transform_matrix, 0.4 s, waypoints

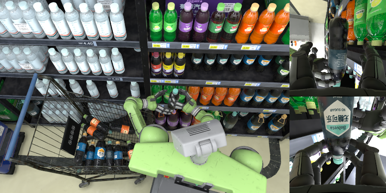R 486 175 1060, 48 88 3, -88 48 4, 54, tips 18 -35 146, 18 35 146, -18 20 146, -18 -19 146. L 468 218 968, 46 -81 -36, 87 49 1, 126, tips 18 74 147, 18 -73 147, -18 -73 146, -18 73 147. Base. Camera -250 86 2432, 43 17 -88, 27 -96 -5
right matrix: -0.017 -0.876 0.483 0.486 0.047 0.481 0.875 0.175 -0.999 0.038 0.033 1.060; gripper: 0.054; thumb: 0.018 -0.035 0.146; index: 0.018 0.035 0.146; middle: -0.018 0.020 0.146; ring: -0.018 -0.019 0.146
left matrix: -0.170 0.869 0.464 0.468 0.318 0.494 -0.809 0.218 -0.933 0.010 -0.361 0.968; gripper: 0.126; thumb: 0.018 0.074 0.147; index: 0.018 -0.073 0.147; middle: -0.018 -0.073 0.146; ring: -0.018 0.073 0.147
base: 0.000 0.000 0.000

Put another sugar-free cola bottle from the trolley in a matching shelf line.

right matrix: 0.005 -0.826 0.564 0.502 0.037 0.564 0.825 0.159 -0.999 0.017 0.034 1.090; gripper: 0.039; thumb: 0.018 0.002 0.132; index: 0.018 -0.016 0.121; middle: -0.018 -0.024 0.119; ring: -0.018 0.023 0.120
left matrix: -0.329 0.781 0.530 0.439 0.164 0.600 -0.783 0.276 -0.930 -0.170 -0.326 0.985; thumb: 0.018 0.073 0.147; index: 0.018 -0.073 0.146; ring: -0.018 0.074 0.146
